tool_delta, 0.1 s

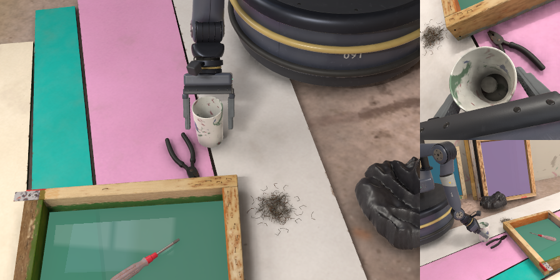R -76 1050 954, -4 77 -64, -100 0 6, 91. Camera 1116, -5 76 65, 100 7 0

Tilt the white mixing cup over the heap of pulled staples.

R500500500500500500493
